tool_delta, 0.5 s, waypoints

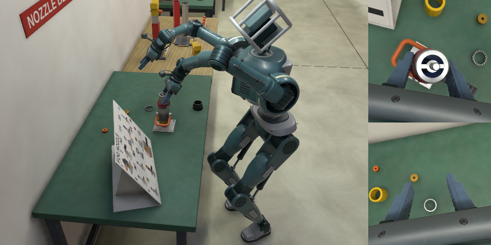R -233 853 1677, -64 77 4, 5 -1 100, 52. L -115 945 1478, -52 85 -10, -20 0 98, 50. Base. Camera 1114, -1 59 80, 100 1 0

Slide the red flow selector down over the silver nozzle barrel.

R500500500 L494500510502500496490 B500500500
